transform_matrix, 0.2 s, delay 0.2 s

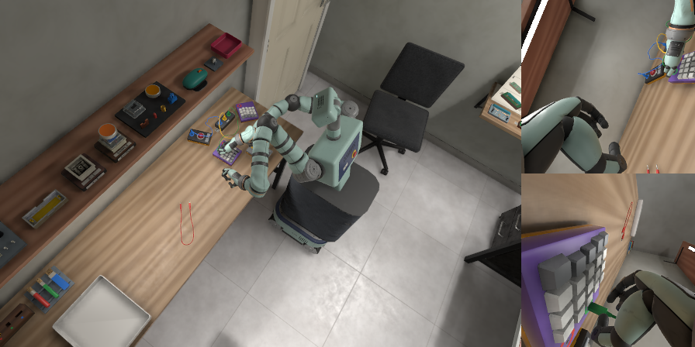R 595 299 50, 79 9 -61, -8 100 4, 11, tips 14 23 90, 15 56 91, 6 37 58. L 394 513 242, 38 24 -89, -92 23 -33, 14, tips 14 -21 90, 14 -58 91, 5 -36 62. Base. Camera 35 1025 1533, 18 -44 -88, -82 -56 12
right matrix: -0.610 -0.080 0.788 0.595 -0.016 0.996 0.089 0.299 -0.792 0.042 -0.609 0.050; gripper: 0.011; thumb: 0.014 0.023 0.090; index: 0.015 0.056 0.091; middle: 0.006 0.037 0.058
left matrix: -0.128 -0.916 0.380 0.394 -0.942 0.233 0.244 0.513 -0.312 -0.326 -0.892 0.242; gripper: 0.014; thumb: 0.014 -0.021 0.090; index: 0.014 -0.058 0.091; middle: 0.005 -0.036 0.062
base: 0.000 0.000 0.000

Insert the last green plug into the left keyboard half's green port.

right matrix: -0.611 -0.081 0.788 0.592 -0.017 0.996 0.089 0.299 -0.792 0.041 -0.609 0.054; index: 0.014 0.056 0.091; middle: 0.006 0.036 0.062
left matrix: -0.129 -0.917 0.379 0.394 -0.941 0.233 0.244 0.513 -0.312 -0.325 -0.893 0.242
